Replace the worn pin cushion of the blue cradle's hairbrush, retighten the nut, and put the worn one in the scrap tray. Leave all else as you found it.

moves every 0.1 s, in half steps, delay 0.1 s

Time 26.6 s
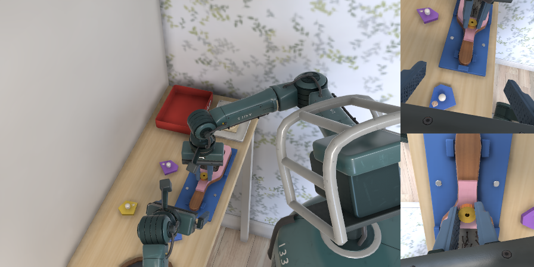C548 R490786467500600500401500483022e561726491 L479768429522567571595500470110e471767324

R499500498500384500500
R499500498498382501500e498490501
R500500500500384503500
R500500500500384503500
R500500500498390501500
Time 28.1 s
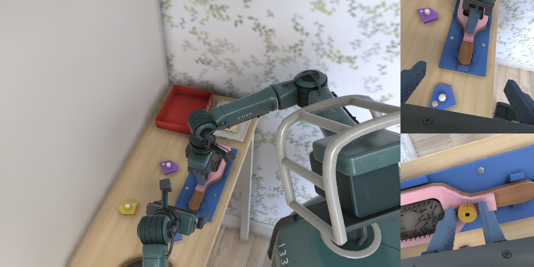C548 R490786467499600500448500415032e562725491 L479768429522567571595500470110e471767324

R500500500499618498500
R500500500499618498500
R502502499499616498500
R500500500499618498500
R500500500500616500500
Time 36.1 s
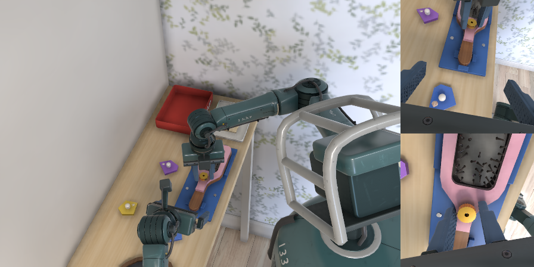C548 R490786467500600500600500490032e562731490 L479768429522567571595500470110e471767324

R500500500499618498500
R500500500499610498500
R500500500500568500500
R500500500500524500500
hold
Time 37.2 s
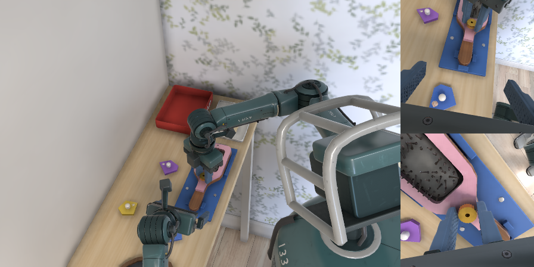C548 R490786467500600500575500433022e562732490 L479768429522567571595500470110e471767324

R500500500501396502500
R500500500501384502500
R500500500501382502500e500486503
R500500500501382502500
R500500500501382502500
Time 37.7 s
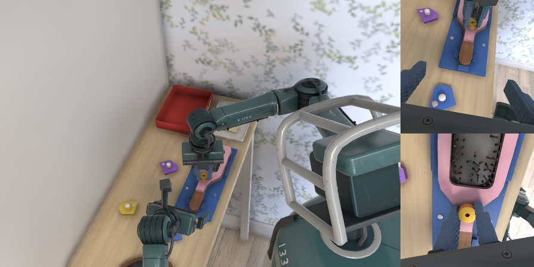C548 R490786467500600500596500528021e562729490 L479768429522567571595500470110e471767324

R500500500501384502500
R500502500501382502500
R500502500500382503500
R500500500498382501500
R500500500500382500500
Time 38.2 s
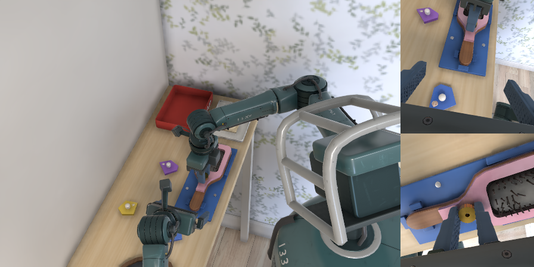C548 R490786467500600500517500599021e562728490 L479768429522567571595500470110e471767324

R500500500501384502500e503488503
R500500500501380502500
R500500500500380500500
R500500500500382500500
R500500500501384502500
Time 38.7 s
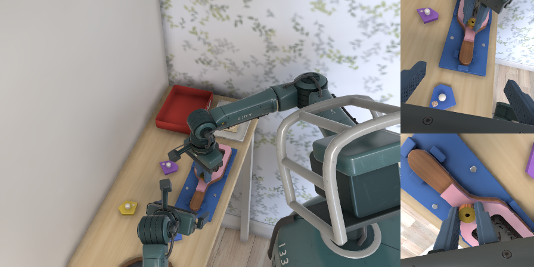C548 R490786467501600500418500558021e561726491 L479768429522567571595500470110e471767324

R500500500500382503500
R498498501500382503500
R498498501501382502500
R500496500501382502500e498488501
R499496498501380502500
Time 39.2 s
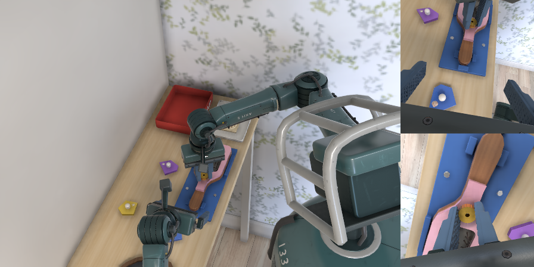C548 R490786467500600500412500452021e561725491 L479768429522567571595500470110e471767324

R500496500501382502500
R500498500500382500500
R500498500500390500500
R499498498500432500500
hold
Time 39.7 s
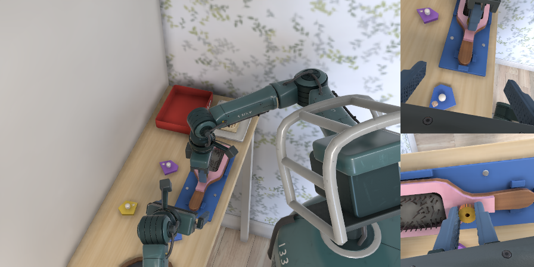C548 R490785467500600500498500400021e561724491 L479768429522567571595500470110e471767324

hold
R500500500501500502500
hold
hold
R495486507499508498500 L505502519500500500460
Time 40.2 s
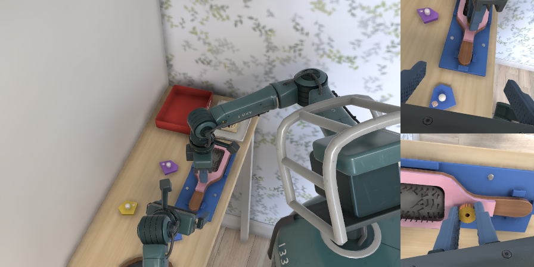C548 R490785467500600500502500400021e561724491 L479768429522567571595500470110e471767324

R490472516499522498500 L512504539500500500460
R478476534500546500500 L520506561500500500460
R469488547500566500500 L524510579500500500460
R464494553500576500500 L528510586500500500460
R462498558500582500500e474496493 L528510586500500500462
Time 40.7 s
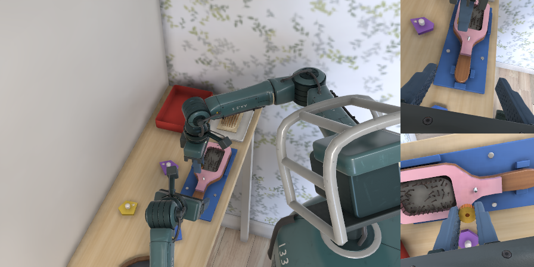C548 R485780475500600500463500407021e558722490 L483770444523567571595500469075e474764339

R462500560500582500500e472496492 L523508575
R462500558500580500500e470498492 L519506560e524490550
R462504558500582500500 L514504545
R464508556500582500500 L509502529
R464516556500580500500 L504500515
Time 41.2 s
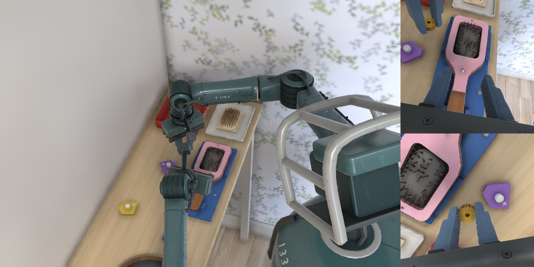C548 R474781491500600500408500461021e548722487 L489772461523567570595500469042e479761353

R465526552500576500500
R472540541500558500500
R482552528503538500500
R492550515503520500500
R498538504
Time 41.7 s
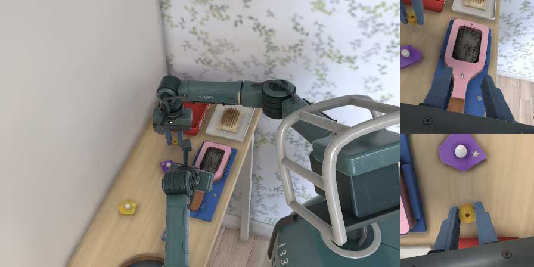C548 R467791502500600500401500515021e538727482 L489771462523567571595500469042e479761353

R500520500
hold
L498502501
hold
R500500500500500500500
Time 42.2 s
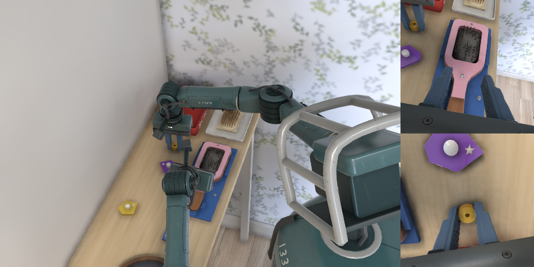C548 R467794503500600500401500516021e538728481 L489772462523567571595500469042e479761353

hold
hold
hold
R500502500500500500539 L498518501
R500500500 L496536501
R499480498 L496550501
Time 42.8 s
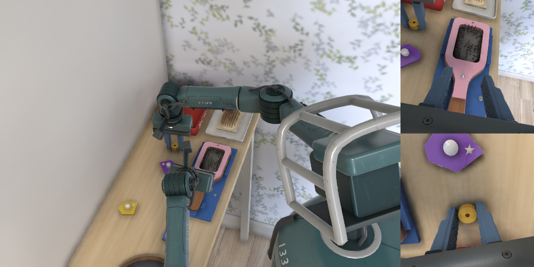C548 R467794503500600500401500516035e538728481 L489775463523567571595500469042e480762352

R502456496500504503500 L497554500
R515442493501522510500 L499544498
R527442488503542519500 L500530500
R533450483503556526500 L501516502
R537464479499562530500
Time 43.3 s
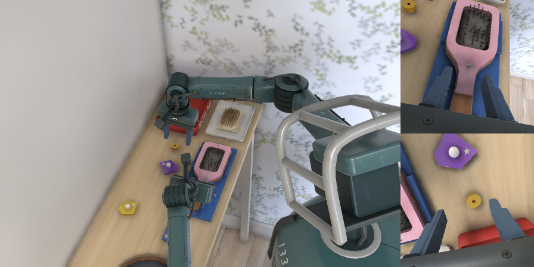C548 R473780499485599505414484548060e554723489 L489786463523567571595500469042e482765351

R539474478494564531500
R539478478491564533500
R539480475487564534500
R540482477484562534500
R539484478481562537500
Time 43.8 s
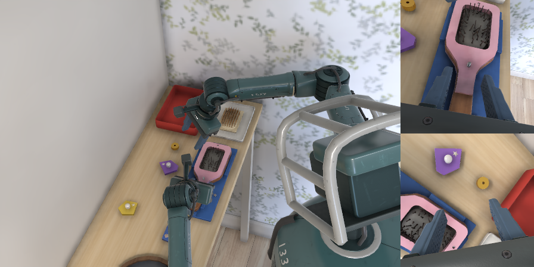C548 R483775494461591512458471586060e579722493 L488786463523567571595500469042e482765351

R539484478479560538500
R539482478475556539500
R539482478472554539500
R535484479473544533500
R528488484476536528500
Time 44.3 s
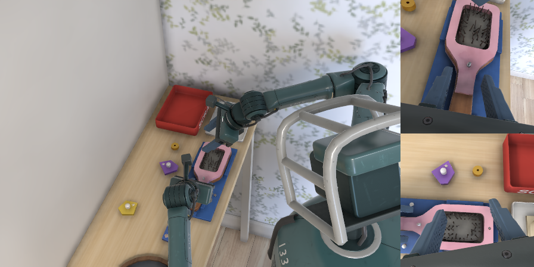C548 R493770487438576519515488598060e601717489 L488785463523567571595500469042e482765351

R521492491481526521500
R514496491487516513500
R506498495494508508500
hold
hold
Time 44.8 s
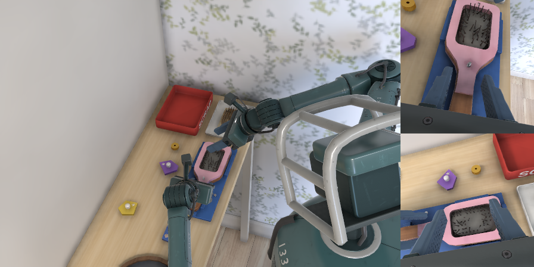C548 R496768485432570521530500595060e606715487 L488786463523567571595500470042e482765351

R500500500502500499540 L500500500500500500460
R500500500500500500540 L500500500500500500460
R498500501500500500540 L500500500500500500460
hold
R500500500
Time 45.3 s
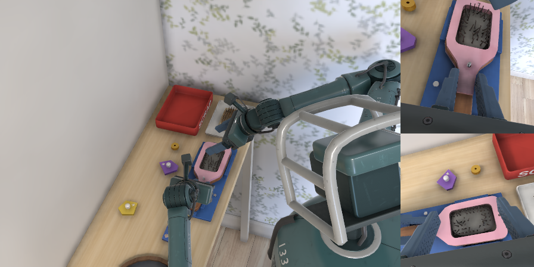C548 R496769485432571521530500595089e606715487 L488786463523567571595500470024e482765351

hold
hold
hold
L500496500
L500478500
L499458496
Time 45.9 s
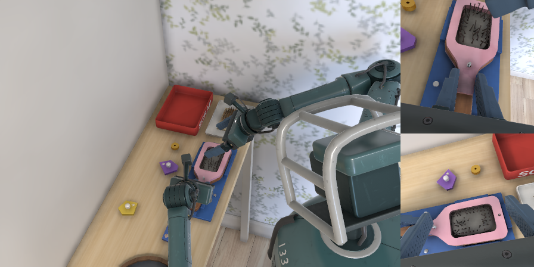C548 R496769485432571521530500595102e606715487 L488785463523567571595500470023e481764351

L490448472
L481450443
L475468420e476518437
L469488403
L468500399
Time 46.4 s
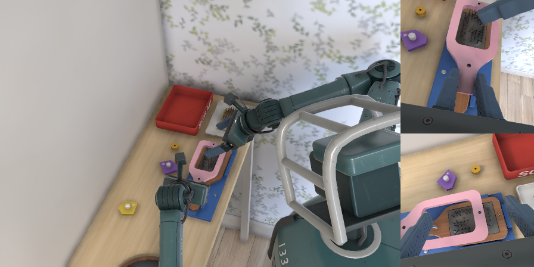C548 R496769485432571521530500595102e606715487 L484774449522567571595500470023e475766338

R500502500 L471502402
R499522498 L474502415
R496548495 L478502430
R495566497 L483502449
R497572497500502500500 L487500466
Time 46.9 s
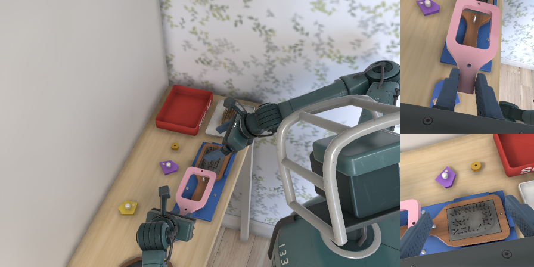C548 R496776485432571521530500595102e604718488 L476774425522567571595500469023e471768318

R500560500 L494500484
R500540500
R500520500
hold
hold
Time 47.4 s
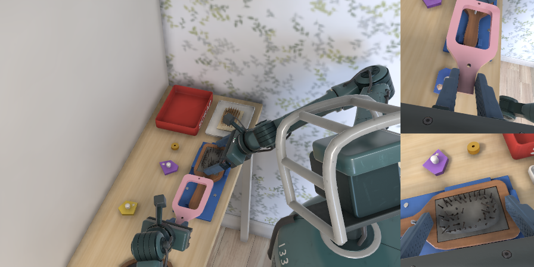C548 R495787485432570522531500595102e601721489 L475774422523567571595500469023e471768316

hold
R501500502500500500497
hold
hold
R500500500500500500497
hold
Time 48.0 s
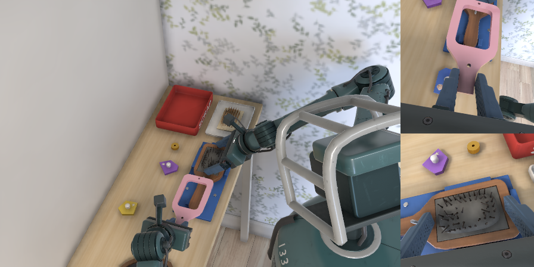C548 R496787485433571522531500595096e601721489 L475774422523567571595500469023e471768316

R500500500500500500497
hold
R500500500500500500497
hold
R500500500500500500497
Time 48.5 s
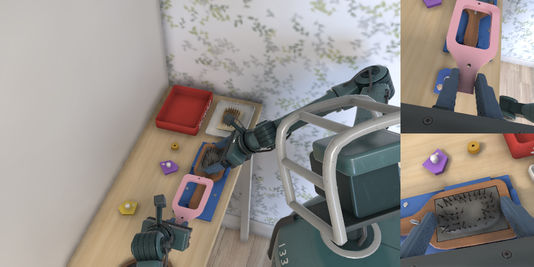C548 R496787485433571522531500595090e601721489 L475774422523567571595500469023e471768316

hold
R500500500500500500497
hold
R500500500500500500497
hold
hold
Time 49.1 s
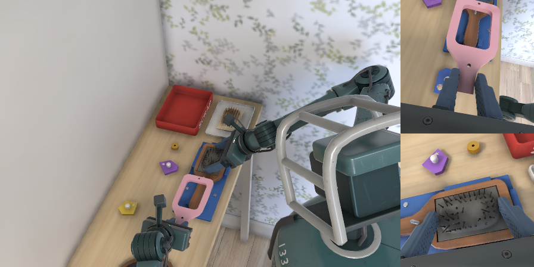C548 R496787485433571522531500595083e601721489 L475774422523567571595500469023e471768316

R500488500500500500497
R500468500
R493454519
R479454554500500500497
R468466584
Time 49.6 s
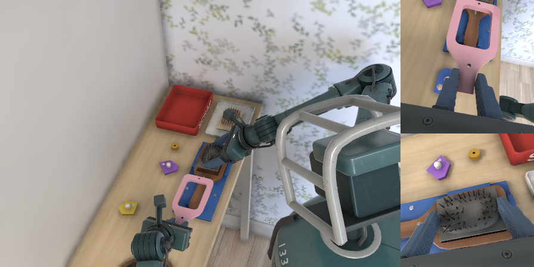C548 R494779490433571522531500595080e602719489 L475774422523567571595500469023e471768316

R461480597
R462492602500500500497e466508510
R462498604e459506510
R462500604e451512510
R462502604501502502500
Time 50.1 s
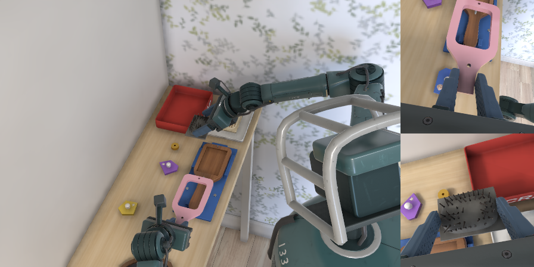C548 R484777516433571521530500595078e592721491 L475774422522567571595500469023e471768316

R462508602501502502497
R464516600 L500500500502500499500
R473534580
R484552550
R494556524
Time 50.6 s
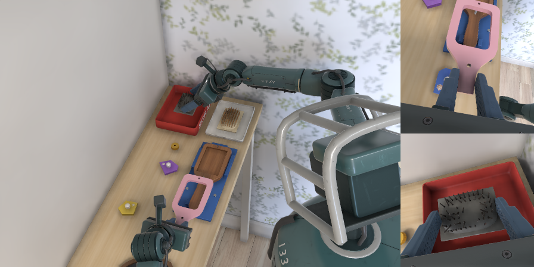C548 R475782541433571522531500595077e575728492 L475774422523567571595500469023e471768316

R499544508
R498528501
hold
hold
R502500499
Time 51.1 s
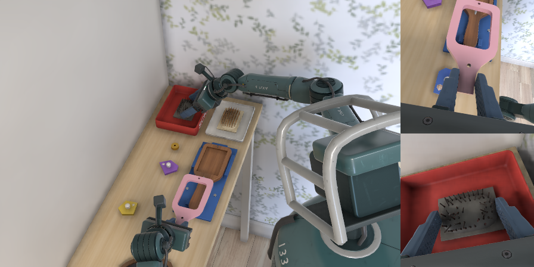C548 R474790542433571522531500595077e573731491 L475774422523567571595500469023e471768316

hold
R500502500500500500525
hold
R500500500
hold
